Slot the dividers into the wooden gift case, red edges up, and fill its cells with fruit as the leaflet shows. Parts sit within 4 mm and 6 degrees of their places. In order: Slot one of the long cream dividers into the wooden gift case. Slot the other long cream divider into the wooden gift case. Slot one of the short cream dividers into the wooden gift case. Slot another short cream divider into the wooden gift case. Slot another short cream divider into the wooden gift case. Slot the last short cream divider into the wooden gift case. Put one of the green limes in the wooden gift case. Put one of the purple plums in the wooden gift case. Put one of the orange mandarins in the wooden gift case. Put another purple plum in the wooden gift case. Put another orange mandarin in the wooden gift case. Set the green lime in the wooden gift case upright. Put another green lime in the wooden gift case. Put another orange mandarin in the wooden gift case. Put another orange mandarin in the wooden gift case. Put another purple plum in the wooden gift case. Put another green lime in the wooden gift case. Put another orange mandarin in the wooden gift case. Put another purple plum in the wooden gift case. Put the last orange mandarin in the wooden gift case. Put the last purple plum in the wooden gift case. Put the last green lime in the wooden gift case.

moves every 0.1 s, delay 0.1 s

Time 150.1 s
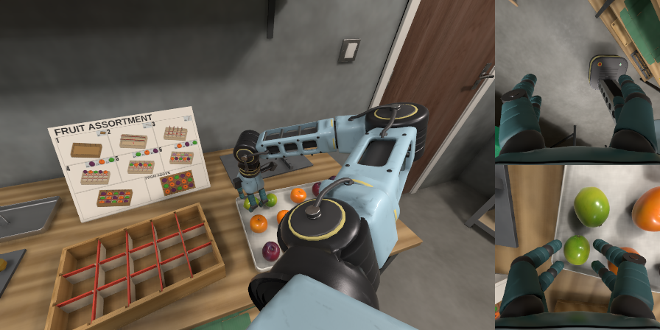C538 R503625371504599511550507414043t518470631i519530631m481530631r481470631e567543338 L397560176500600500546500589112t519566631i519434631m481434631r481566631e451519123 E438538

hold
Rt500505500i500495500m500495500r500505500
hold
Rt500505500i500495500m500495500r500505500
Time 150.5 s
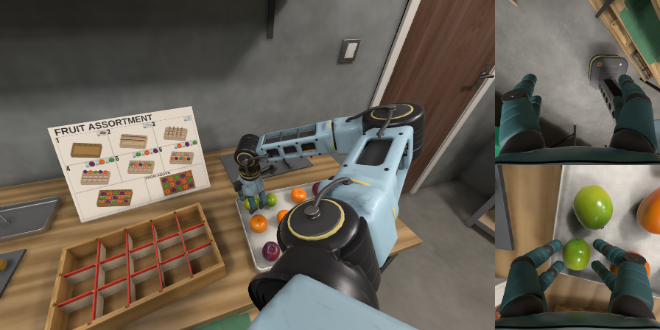C538 R503626371504599511550508414039t518473631i519528631m481528631r481472631e567543338 L397560176500600500546500589112t519566631i519434631m481434631r481566631e451519123 E438538

Rt500505500i500494500m500495500r500505500
Rt500505500i500494500m500495500r500505500
Rt500501500i500499500m500495500r500505500
Rt500502499i500496499m500498499r500503499
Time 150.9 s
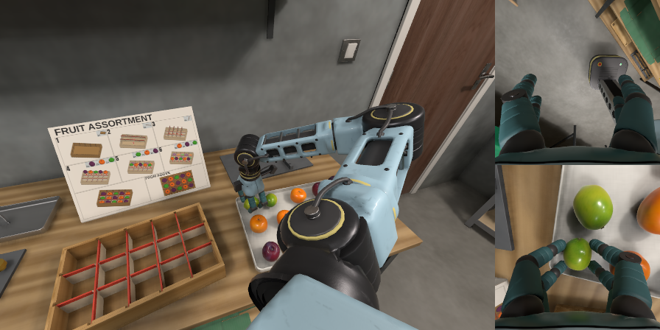C538 R503626371504599511550508414031t518477631i519524632m481523631r481477632e567543338 L397560176500600500546500589112t519566631i519434631m481434631r481566631e451519123 E438538

Rt500505498i500491497m500493498r500508498
Rt500507498i500489497m500491497r500510497
hold
hold
hold
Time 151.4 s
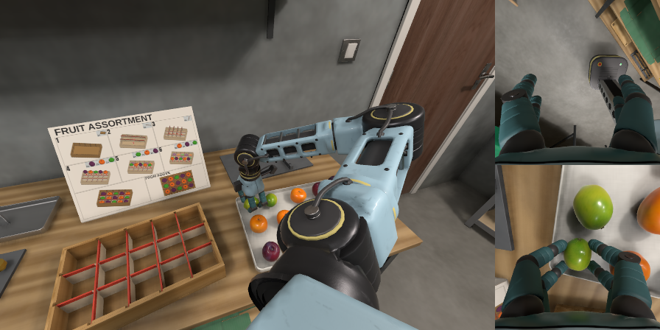C538 R503626371504599511550508414028t518478631i519522631m481522631r481478631e567543338 L397560176500600500546500589112t519566631i519434631m481434631r481566631e451519123 E438538

R500487499
R500474498e505500495
R498459495e509499492
R495449492
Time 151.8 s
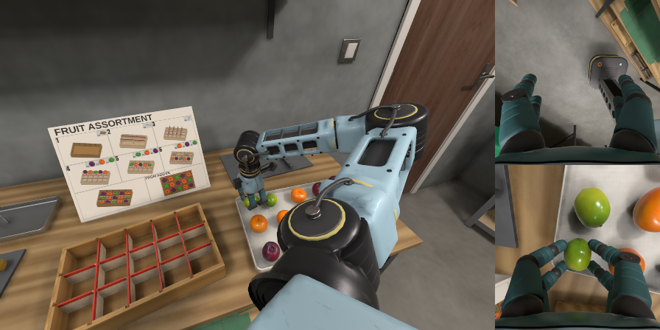C538 R503620370504599511550508414028t518479631i519522631m481522631r481478631e569543337 L397560176500600500546500589112t519566631i519434631m481434631r481566631e451519123 E438538

R483450486499500500500t500506498i500489497m500489497r500511497
R468457481498501500500t500507498i500487496m500488496r500512496
R452471476t500508498m500487496r500513496
R441485472497501501500
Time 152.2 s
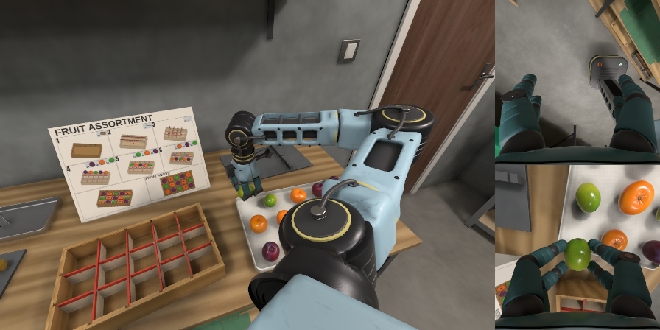C538 R495607366504599510550507413027t519479630i519522631m481522631r481478631e566545339 L397561176500600500546500589112t519566631i519434631m481434631r481566631e450519123 E438538

R434493470497502501500
R431498469496502502500t500507498
R430499468
R431500468497502502500
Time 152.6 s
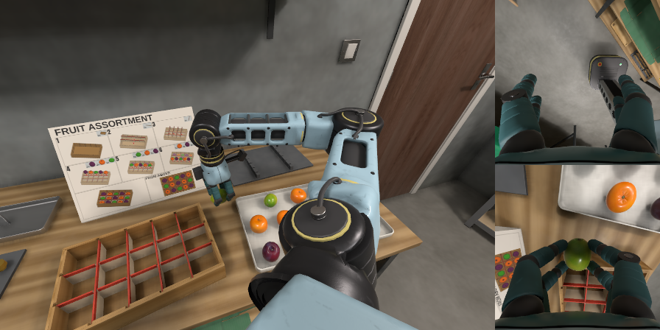C538 R475605356503600507548504412026t519479631i519522631m481522631r481478631e549551349 L397561176500600500546500589112t519566631i519434631m481434631r481566631e451519123 E438538

R431499468497502502500
R431499468497502502500
R430499468497502502500e427517505
R431499468497502502500e428513499
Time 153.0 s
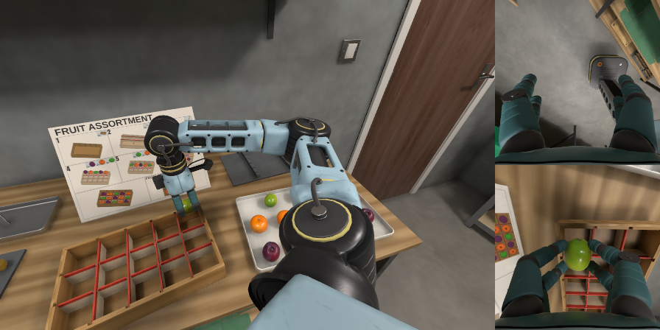C538 R450605345502600503546501411026t519479631i519522631m481522631r481478631e527559354 L397561176500600500546500589112t519566631i519434631m481434631r481566631e451519123 E438538

R434502469497502502500e432510494
R439504471e438508490
R450508476
R463511482499500502500
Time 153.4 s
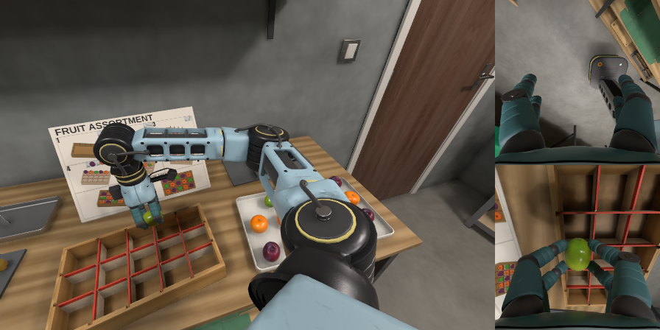C538 R434606337502600500544499410026t519479631i519522631m481522631r481478631e507562351 L398561176500600500546500589112t519566631i519434631m481434631r481566631e451519123 E438538

R478509489
hold
hold
Rt500504499i500491498m500492498r500509497
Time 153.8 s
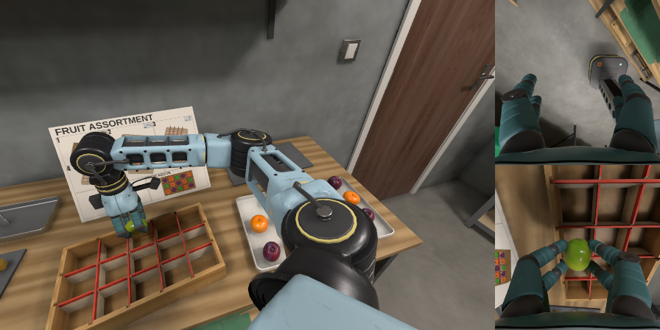C538 R428609335501600500544499410026t519479631i519522631m481522631r481478631e502563350 L398561176500600500546500589112t519566631i519434631m481434631r481566631e451519123 E438538

hold
hold
hold
hold
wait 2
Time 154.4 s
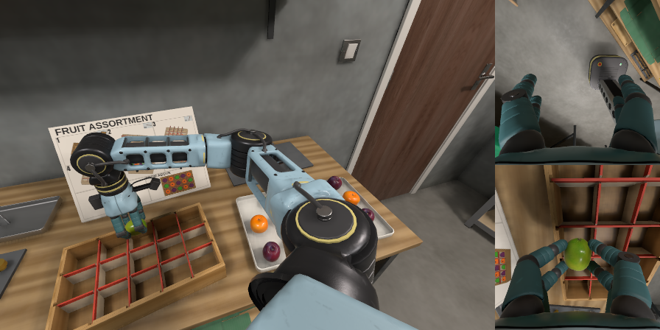C538 R428609335500600500545500410027t519479631i519522631m481522631r481478631e502563350 L398561176500600500546500589112t519566631i519434631m481434631r481566631e451519123 E438538

hold
R501500501
hold
hold
R502499500
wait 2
R501499500
R501501500
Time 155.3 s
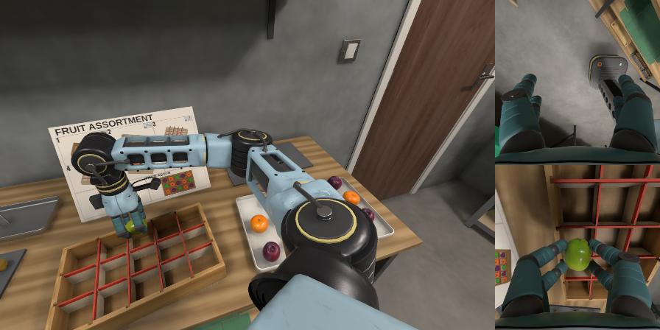C538 R428609335500600500545500410027t519479631i519522631m481522631r481478631e503563350 L398561176500600500546500589112t519566631i519434631m481434631r481566631e451519123 E438538

R501510499
R502519498
R503524498
R503522499t500503499i501493498m501493498r501507498
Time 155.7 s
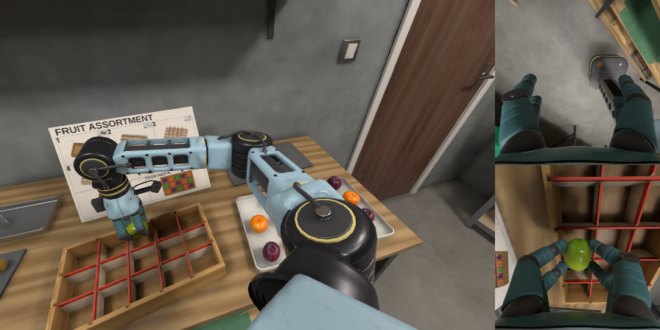C538 R428614335501600500545500410027t519479631i519522631m481522631r481478631e503564350 L398561176500600500546500589112t519566631i519434631m481434631r481566631e451519123 E438538

R502515500501501501500t500501500i500498500m500498500r500502500
Rt500499500i500501500m500501500r500499500
R501503500t500497500i500503500m500503500r500497500
R501501500500500500500
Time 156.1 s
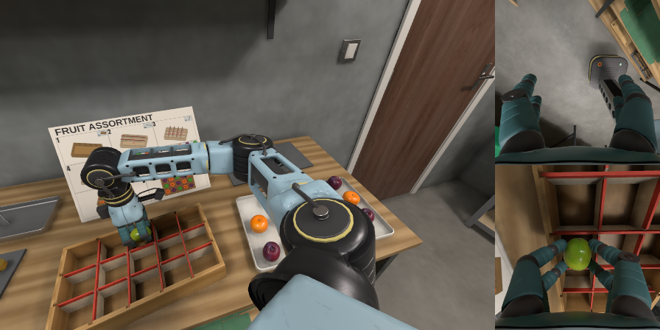C538 R428617335500600500544500410031t519477631i519524631m481524631r481476631e504566349 L398561176500600500546500589112t519566631i519434631m481434631r481566631e451519123 E438538

hold
Rt500499500i500501500
Rt500499500i500501500
Rm500501500
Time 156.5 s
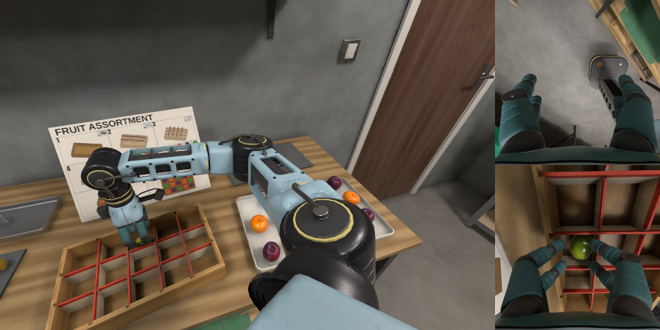C538 R429617335500600500544500410034t519475631i519525631m481525631r481475631e504566349 L398561176500600500546500589112t519566631i519434631m481434631r481566631e451519123 E438538

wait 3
R501499499500502501500t500504500i500494500m500495500r500505500
R501500499500505501500
R501501499500507500500t500504500
R502501499500508500500t500504500i500494500m500495500r500505500
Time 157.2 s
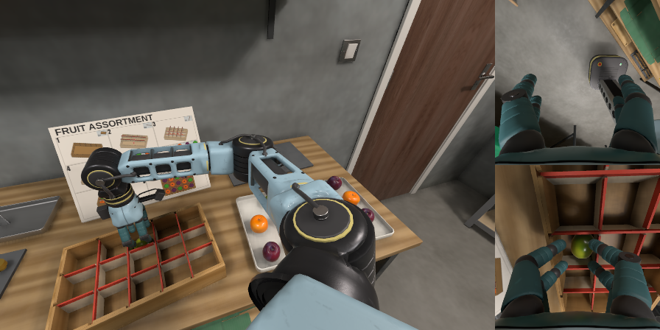C538 R428617334500600500542500409027t519478631i519521631m481522631r481478631e504566349 L398561176500600500546500589112t519566631i519434631m481434631r481566631e451519123 E438538

R502501498500508500500t500504500i500494500m500495500r500505500
R502501498500508500500t500504500i500494500r500505500
R502501498500508500500t500504500i500494500m500495500r500505500
R502501499500508500500t500504500i500494500m500495500r500505500
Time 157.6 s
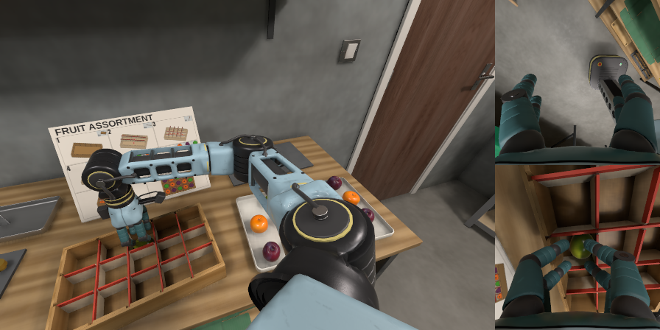C538 R429618334500600500534500406016t519483631i519515631m481517631r481484631e504566349 L398561176500600500546500589112t519566631i519434631m481434631r481566631e451519123 E438538

R502501499500508500500t500504500i500494500r500505500
R502501499500508500500t500504500i500494500m500495500r500505500
R502502499500508500500t500504500i500494500m500495500r500505500
R502502499500507500500t500504500i500495499r500505500
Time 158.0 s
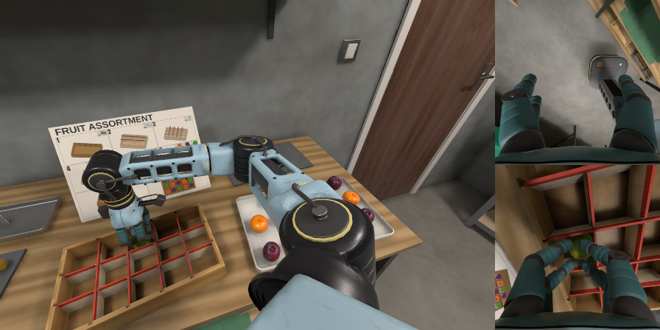C538 R429618334500600500525500403005t519487631i519508631m481512631r481489631e504567349 L398561176500600500546500589112t519566631i519434631m481434631r481566631e451519123 E438538

R502503499500506500500t500504500m500495500r500505500
R501503499500502501500t500504500i500498500m500495500r500505500
R500503501500495501500t500504500
R499502502500488500500t500505500m500496500
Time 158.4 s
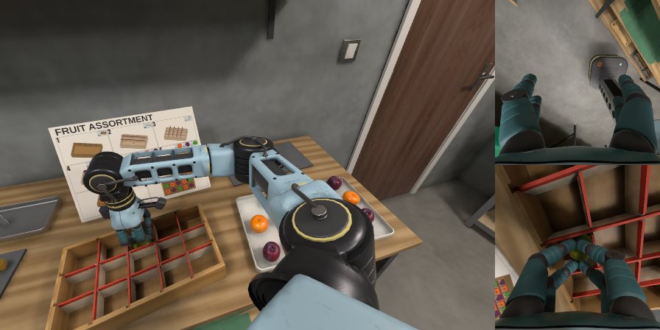C538 R429619333500600500520500402000t519491631i519506631m481508631r481494631e504567349 L398561176500600500546500589112t519566631i519434631m481434631r481566631e451519123 E438538

R499502504500483500500t500503499i500494498m500495498r500506498
R499502504500480500500t500504498i500493497m500493497r500507497
R499502505500479500500m500493497
R499502504500480500500r500507497
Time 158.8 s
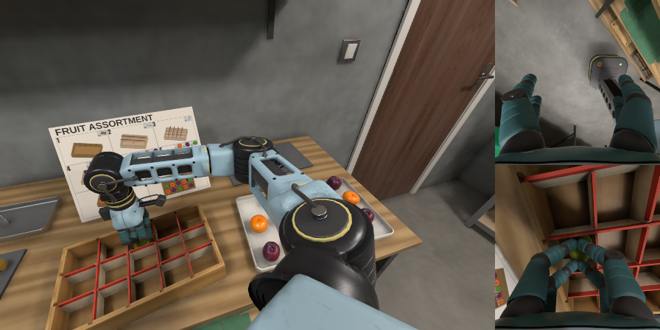C538 R428619335500600500537500407000t519493631i519505631m481506631r481494632e504567350 L397561176500600500546500589112t519566631i519434631m481434631r481566631e451519123 E438538

R499502503500485500500
R500502502
hold
Rm500494497r500506497
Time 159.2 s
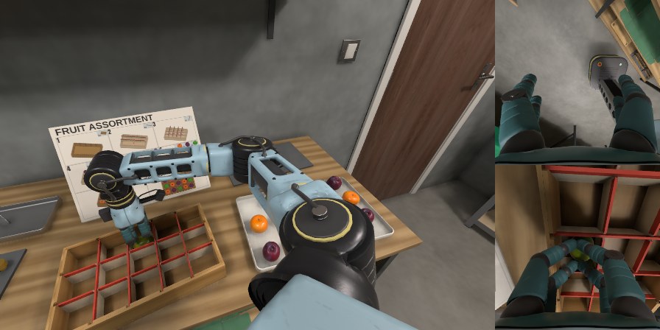C538 R428620335500600500550500414000t519493631i519505631m481506631r481494632e503567349 L397561176500600500546500589112t519566631i519434631m481434631r481566631e451519123 E438538

Ri500495497
Rt500503499i500495498m500495498
hold
R501500500t500501499i500497499m500497499r500504498
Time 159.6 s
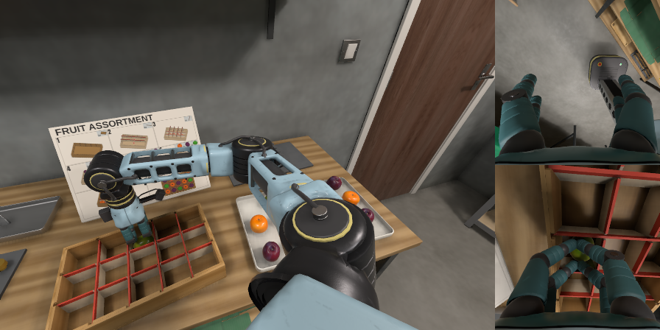C538 R428620335500600500551500414000t519493631i519505631m481506631r481494631e503567349 L397561176500600500546500589112t519566631i519434631m481434631r481566631e451519123 E438538

R501497500t500494500i500506500m500505500r500496500
R502493499t500486500i500516500m500515500r500485500
R502490497t500484500i500519500m500518500r500482500
R502489497t500489500m500514500
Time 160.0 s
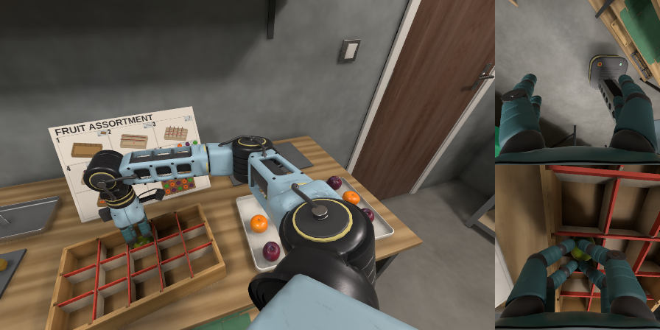C538 R428619335500600500551500414013t519484631i519513631m481514631r481487632e504566349 L398561176500600500546500589112t519566631i519434631m481434631r481566631e451519123 E438538

Ri500508500
Ri500503500r500497500
Rm500501500
R501499500r500501500
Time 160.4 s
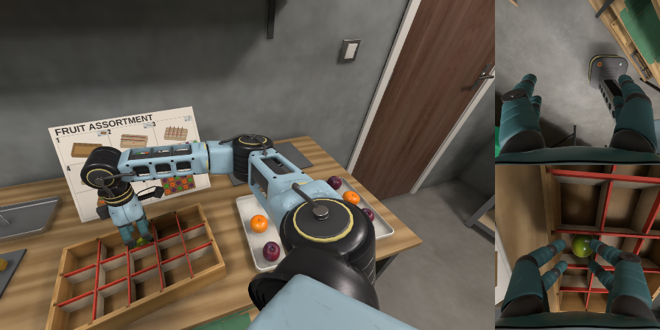C538 R428616335500600500551500414032t519476631i519524631m481524631r481476631e504566349 L398561176500600500546500589112t519566631i519434631m481434631r481566631e451519123 E438538

Rt500501500i500499500m500499500
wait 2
R502500499t500505500i500495500m500495500r500506500
R502501498500501500500i500495500m500495500
R503502498500502500500t500505500i500495500m500495500r500506500
R503503498t500505500i500495500m500495500r500506500
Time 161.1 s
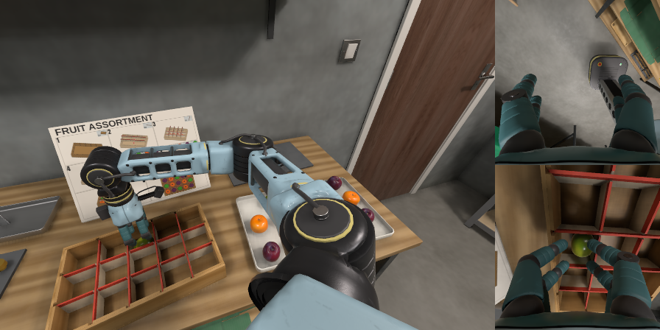C538 R429617334500600500551500414023t519481631i519520631m481520631r481481631e504566349 L398561176500600500546500589112t519566631i519434631m481434631r481566631e451519123 E438538

R503503498500503500500t500505500i500495500m500495500r500506500
R503503498t500505500i500495500m500495500r500506500
R503503497500503500500t500505500i500495500m500495500r500506500
R504503497t500505500i500495500m500495500r500506500
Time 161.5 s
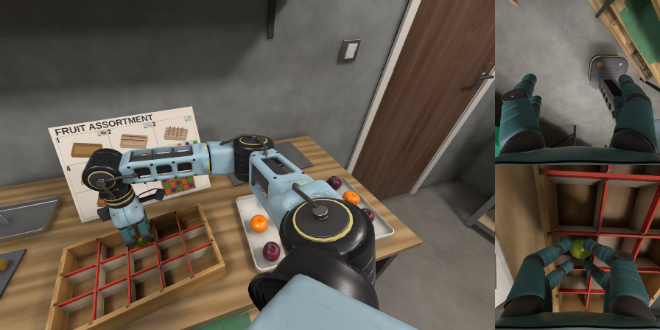C538 R429618334500600500548500412011t519487631i519514631m481514631r481487631e504566350 L398561176500600500546500589112t519566631i519434631m481434631r481566631e451519123 E438538

R504503497500502500500t500505500i500495500m500495500r500506500
R503503498500502500500t500505500i500495500m500495500r500506500
R503503498500502500500t500505500i500495500m500495500
R503503498500502500500t500504500i500495500m500495500
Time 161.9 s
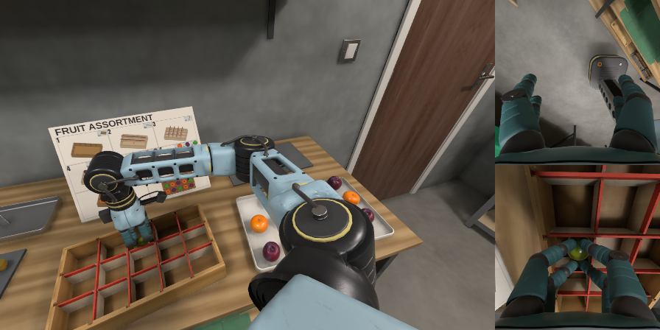C538 R430619333500600500546500411000t519493631i519509631m481509631r481494632e505567350 L398561176500600500546500589112t519566631i519434631m481434631r481566631e451519123 E438538

R503503498500502500500t500503499i500495498m500495498r500506498
R502504499t500507497i500490496m500490496r500511495
R500504501t500504498i500494497m500494497r500507497
R498503503t500504498
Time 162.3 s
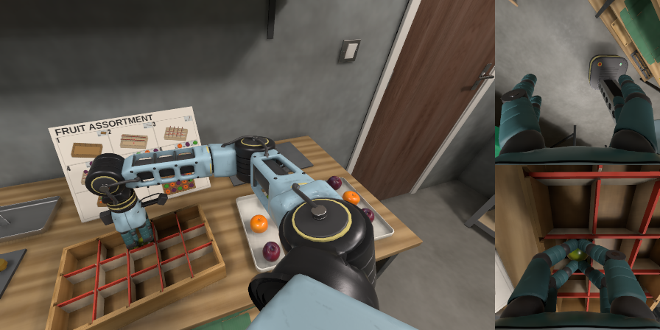C538 R430620333500600500544500410000t519495631i519507631m481507631r481495632e505567350 L398561176500600500546500589112t519566631i519434631m481434631r481566631e451519123 E438538

R497502505
R496502506
R496501506
R496501506t500503499r500505497
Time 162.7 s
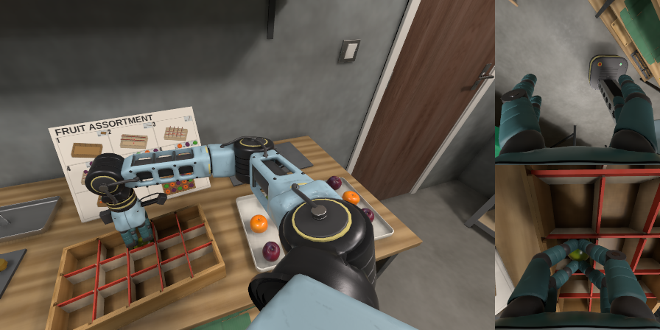C538 R429620334500600500544500410000t519495631i519507631m481507631r481495632e504567349 L397561176500600500546500589112t519566631i519434631m481434631r481566631e451519123 E438538

R497501505i500495498m500495498
hold
Ri500496498
R500502501
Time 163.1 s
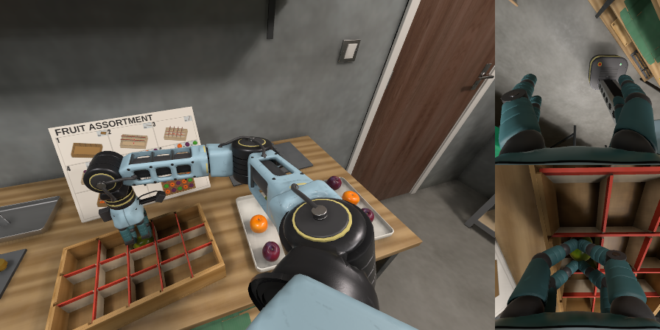C538 R428620335500600500544500410000t519494631i519506631m481507631r481495631e503567349 L397561176500600500546500589112t519566631i519434631m481434631r481566631e451519123 E438538

Rr500505498
Rt500502499
R501501500m500496498r500504498
R501498500t500497499i500502500m500501499r500499499
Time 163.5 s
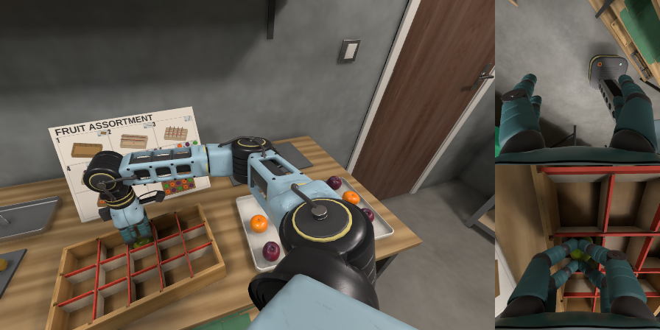C538 R428620335500600500544500410000t519494631i519507630m481507631r481495631e503567349 L397561176500600500546500589112t519566631i519434631m481434631r481566631e451519123 E438538

R501495499t500488500i500511501m500511500r500488500
R501491498t500482500i500517501m500517500r500482500
R502489497i500516500r500483500
R502491498i500510500
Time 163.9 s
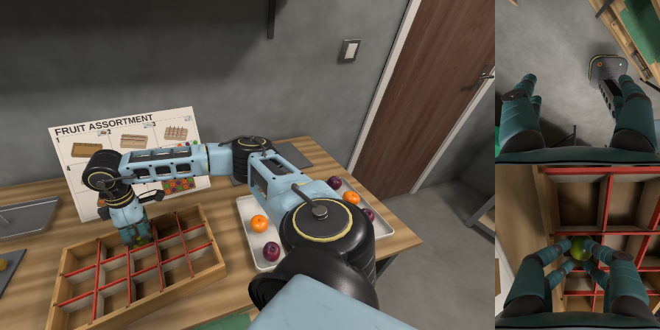C538 R428618335500600500544500410026t519478631i519520631m481520631r481480631e503566349 L398561176500600500546500589112t519566631i519434631m481434631r481566631e451519123 E438538

Ri500504500r500496500
R501497499m500501500
Rt500501500
hold
Ri500499500m500499500r500501500
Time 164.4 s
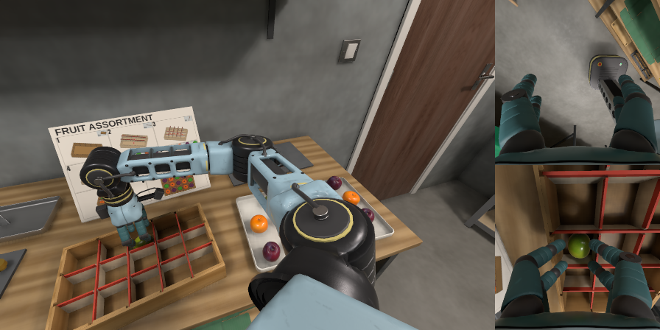C538 R428616334500600500544500410031t519477631i519524631m481524631r481476631e503566349 L398561176500600500546500589112t519566631i519434631m481434631r481566631e451519123 E438538

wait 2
R501501500t500512500i500488500m500489500r500512500
R501502500i500488500m500488500
R502503499t500506500i500494500m500494500r500506500
R502504499t500504499i500493498m500493498r500507498
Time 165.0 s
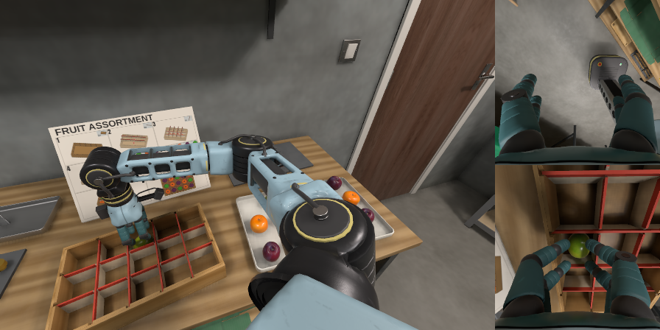C538 R428617334500600500544500410012t519487631i519515631m481515631r481486631e503566349 L398561176500600500546500589112t519566631i519434631m481434631r481566631e451519123 E438538

R502504499t500502500i500497500m500497500r500503500
R502504499t500504499i500495499m500495499r500505499
R502504499t500506498i500492497m500492497r500508497
R502504499t500501500i500499500m500499500r500501500
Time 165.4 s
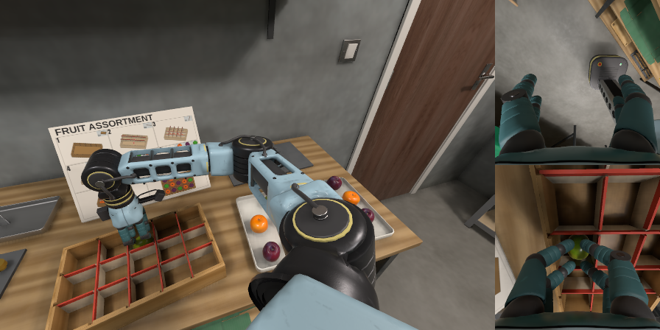C538 R429618334500600500544500410005t519489631i519510631m481511630r481490630e504566349 L398561176500600500546500589112t519566631i519434631m481434631r481566631e451519123 E438538

R502503499t500498501i500502501m500502501r500498501
R502503499
R501504499
R501504500
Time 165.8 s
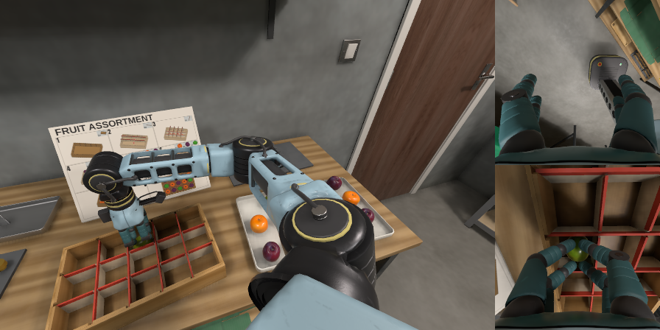C538 R429619334500600500544500410005t519489631i519510631m481510630r481490631e504567349 L398561176500600500546500589112t519566631i519434631m481434631r481566631e451519123 E438538

R501503501
R501502502
R501501503
R500500503r500499500
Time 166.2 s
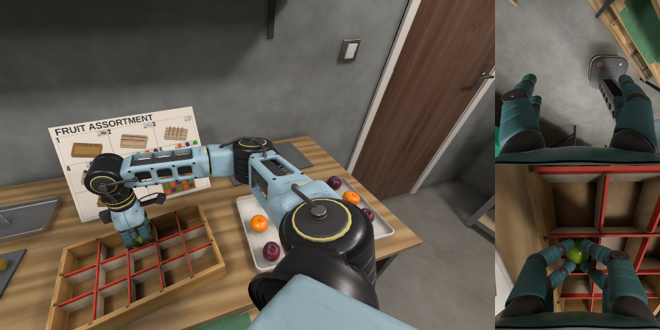C538 R429620334500600500544500410006t519489631i519511631m481511631r481489631e504567349 L398561176500600500546500589112t519566631i519434631m481434631r481566631e451519123 E438538

R500500503
R500500503
hold
Rm500499501
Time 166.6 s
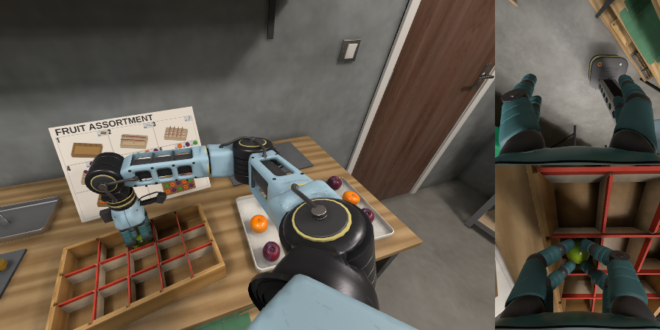C538 R428620335500600500544500410006t519489631i519511631m481512631r481489631e504567349 L398561176500600500546500589112t519566631i519434631m481434631r481566631e451519123 E438538

hold
hold
R501497500t500494500i500506500m500505500r500494500
R501493500t500488500i500512500m500513499r500488500
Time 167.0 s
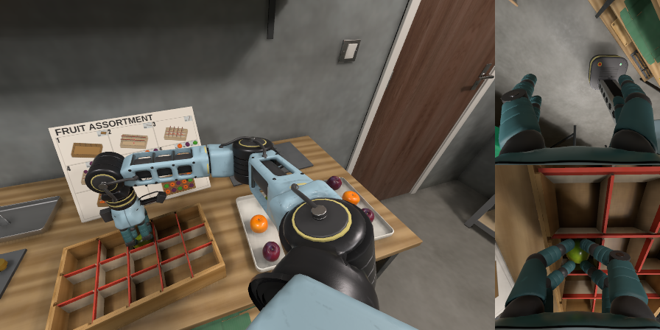C538 R428620335500600500544500410006t519489631i519511631m481512632r481489631e504567349 L398561176500600500546500589112t519566631i519434631m481434631r481566631e451519123 E438538

R501490499m500514499
R501488498m500508499
R501491498
R500495499499500500500
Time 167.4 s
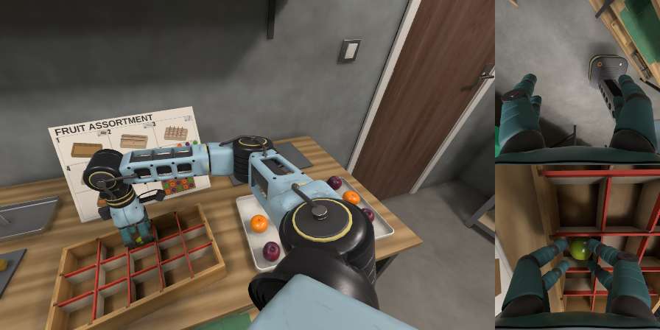C538 R429618335500600500544500410029t519477631i519522631m481524631r481478631e504566349 L398561176500600500546500589112t519566631i519434631m481434631r481566631e451519123 E438538

R500498499m500499500
hold
hold
hold
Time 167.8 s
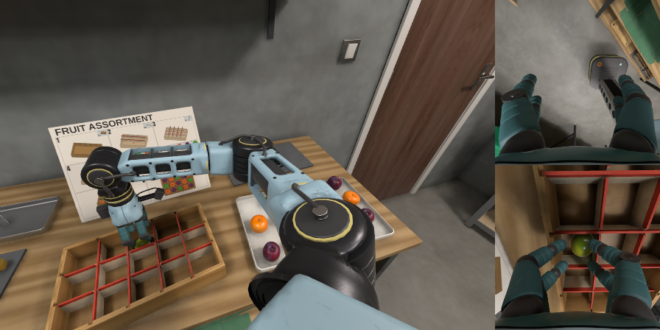C538 R428617335500600499544499410030t519477631i519523631m481523631r481477631e503566349 L398561176500600500546500589112t519566631i519434631m481434631r481566631e451519123 E438538

hold
R502500499t500505500i500495500m500496500r500505500
R502501499
R503501498t500505500i500495500m500496500
R503502498t500505500i500495500m500496500r500505500
R503502498t500505500i500495500m500496500r500505500
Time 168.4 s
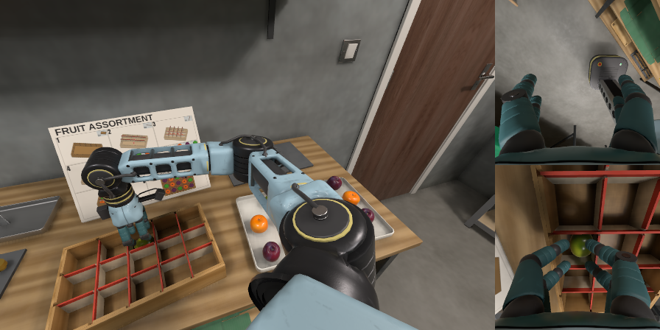C538 R429617334500600499544500410019t519483631i519518631m481519631r481482631e504566349 L398561176500600500546500589112t519566631i519434631m481434631r481566631e451519123 E438538

R503502498t500505500i500495500m500496500r500505500
R503502498t500505500i500495500m500496500r500505500
R503502498501500500500t500505500i500495500m500496500r500505500
R503502498t500505500i500495500m500496500r500505500
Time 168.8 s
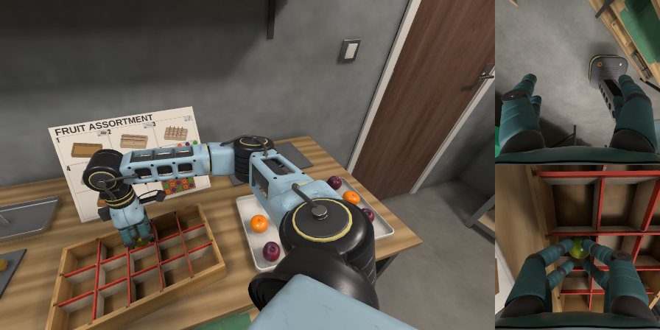C538 R429618334500600500544500410007t519489631i519512631m481514631r481488631e504567350 L398561176500600500546500589112t519566631i519434631m481434631r481566631e451519123 E438538

R503502498t500505500i500495500m500496500r500505500
R503502498t500505500i500495500m500496500r500505500
R503502498t500504500i500495500m500496500r500505500
R503503498t500501500i500499500m500500501r500501500
